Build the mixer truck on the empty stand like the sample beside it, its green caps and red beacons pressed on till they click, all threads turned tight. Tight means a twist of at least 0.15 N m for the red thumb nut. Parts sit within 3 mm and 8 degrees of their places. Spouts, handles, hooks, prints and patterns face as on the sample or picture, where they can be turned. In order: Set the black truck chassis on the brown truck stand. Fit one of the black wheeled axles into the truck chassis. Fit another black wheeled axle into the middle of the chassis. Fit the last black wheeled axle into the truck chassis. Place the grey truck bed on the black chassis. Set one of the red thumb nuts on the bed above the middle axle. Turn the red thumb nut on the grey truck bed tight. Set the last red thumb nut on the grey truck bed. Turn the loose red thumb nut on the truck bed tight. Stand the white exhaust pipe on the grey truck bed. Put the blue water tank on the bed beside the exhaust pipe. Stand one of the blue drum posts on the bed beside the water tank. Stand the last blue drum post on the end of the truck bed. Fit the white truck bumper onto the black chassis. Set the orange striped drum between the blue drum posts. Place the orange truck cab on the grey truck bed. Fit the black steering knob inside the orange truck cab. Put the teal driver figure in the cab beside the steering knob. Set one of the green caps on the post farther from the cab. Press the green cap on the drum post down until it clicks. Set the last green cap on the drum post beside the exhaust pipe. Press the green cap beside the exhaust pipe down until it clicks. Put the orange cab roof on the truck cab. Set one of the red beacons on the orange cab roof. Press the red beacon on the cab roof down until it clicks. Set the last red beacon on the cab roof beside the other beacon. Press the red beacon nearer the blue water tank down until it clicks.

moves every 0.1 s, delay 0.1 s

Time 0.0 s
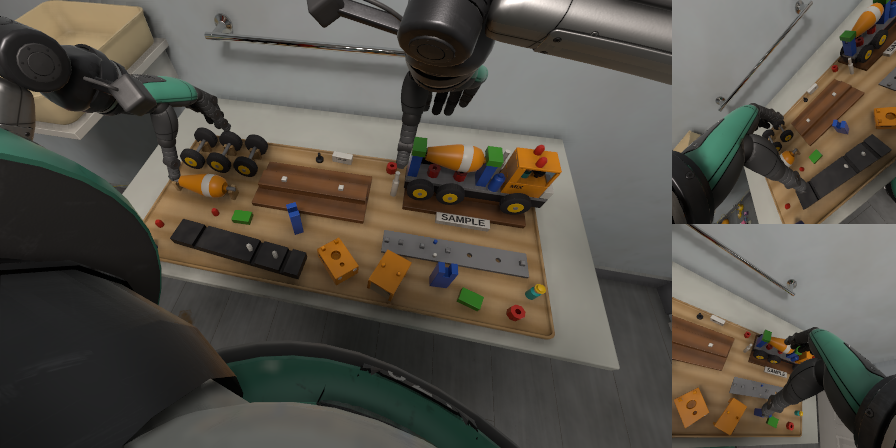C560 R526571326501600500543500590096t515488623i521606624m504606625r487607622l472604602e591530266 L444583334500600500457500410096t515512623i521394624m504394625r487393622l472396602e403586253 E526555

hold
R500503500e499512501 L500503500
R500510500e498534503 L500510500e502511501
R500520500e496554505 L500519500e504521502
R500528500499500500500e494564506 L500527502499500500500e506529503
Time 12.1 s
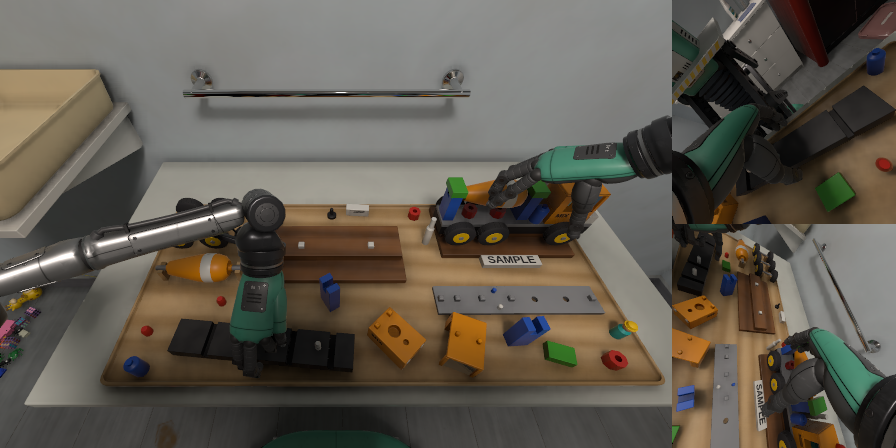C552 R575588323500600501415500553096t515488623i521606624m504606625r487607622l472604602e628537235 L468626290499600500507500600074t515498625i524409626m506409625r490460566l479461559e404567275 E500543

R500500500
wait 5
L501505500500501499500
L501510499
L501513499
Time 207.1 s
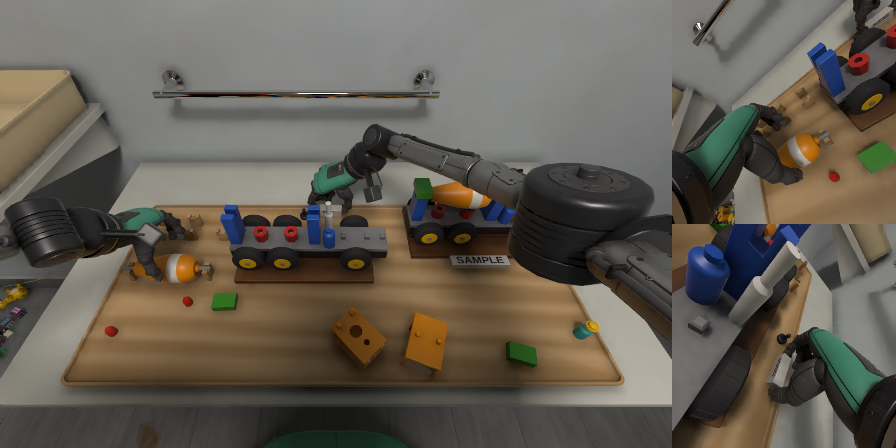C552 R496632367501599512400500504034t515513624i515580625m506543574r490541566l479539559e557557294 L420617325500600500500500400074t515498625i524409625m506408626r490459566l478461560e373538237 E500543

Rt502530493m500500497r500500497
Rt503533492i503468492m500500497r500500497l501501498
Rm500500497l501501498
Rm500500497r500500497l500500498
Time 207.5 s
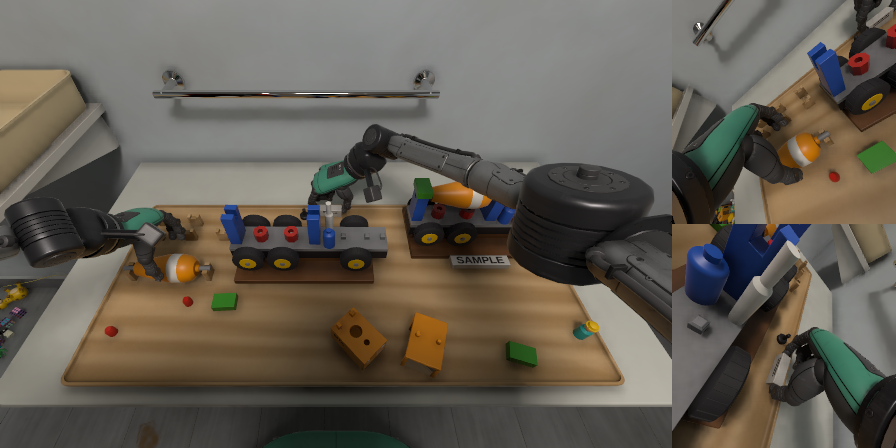C552 R496632367501599512400500505030t515515624i516578625m506543570r490541562l479540556e557557294 L420617325500600500500500400074t515498625i524409625m506408626r490459566l478461560e373538237 E500543

Rm500500497r500500497l500500498
hold
Ri502469491m501500497r500501497l500501498
hold
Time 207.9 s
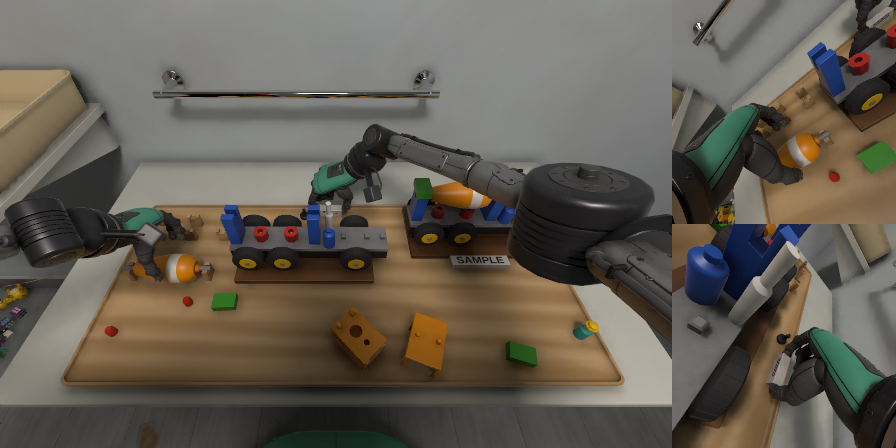C552 R496632367501599512400500505030t515515624i516578626m506544567r490540559l479540553e557557294 L420617325500600500500500400074t515498625i524409625m506408626r490459566l478461560e373538237 E500543

R500499500
R500490500m500501498r499501498l500501499
R500479500500502500500
R502465500501509500500
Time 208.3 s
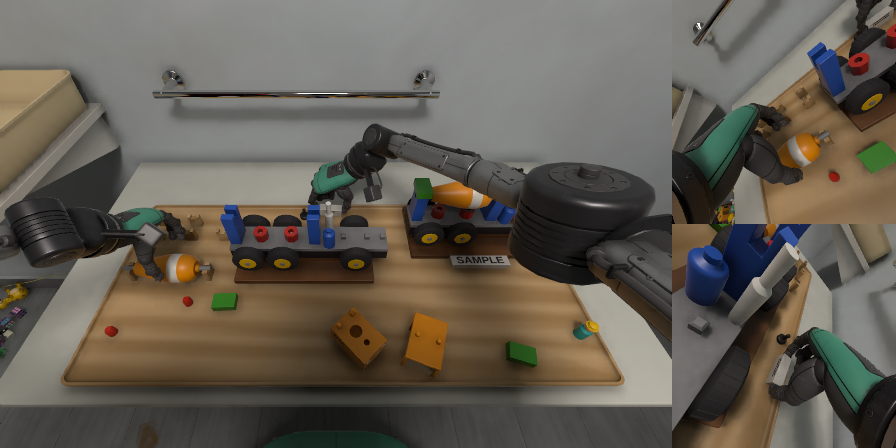C552 R496630367501599512400501505031t516515624i513577625m507544564r490542557l478541552e560555294 L420617325500600500500500400074t515498625i524409625m506408626r490459566l478461560e373538237 E500543

R504457497501517501500e539464504
R509457491501525501500
R513465485500530501500
R515475481499530501500
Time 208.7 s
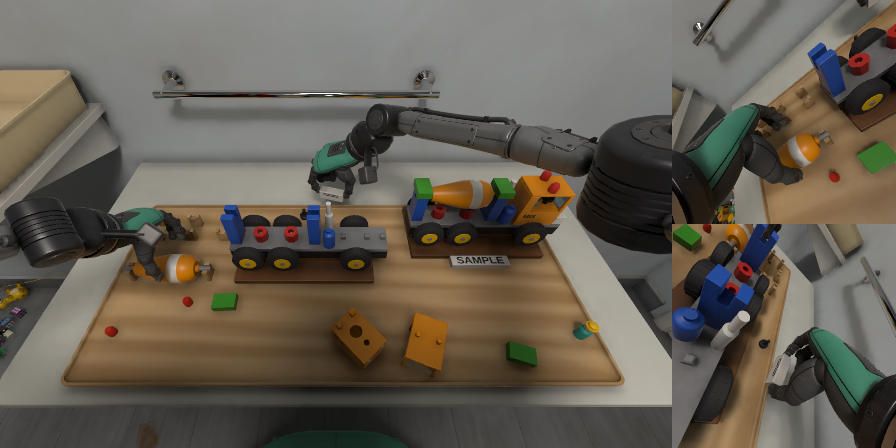C552 R498616366504599513403501525031t516515624i513577625m507545563r490542556l478542551e572543295 L420617325500600500500500400074t515498625i524409625m506408626r490459566l478461560e373538237 E500543

R515482480499529502500
R516488479499529501500t501533491r500501500e516467492
R518491478499530501500e518482491
R519493477499532500500e518491491
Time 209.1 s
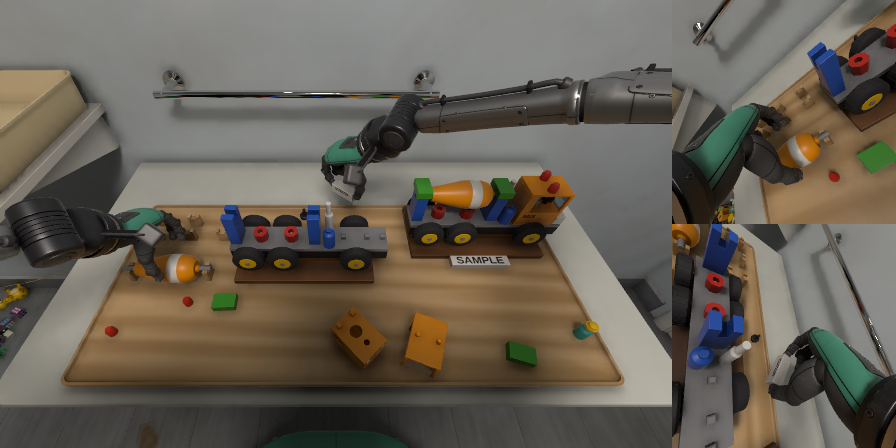C552 R506608356509599510425500566031t515515624i513578625m507545563r490542556l478542551e584524292 L420617325500600500500500400074t515498625i524409625m506408626r490459566l478461560e373538237 E500543

R521493477500533500500e515493492
R522495476500534500500e511496494
R523497475500534500500t501531492e509497495
R523499475500532500500
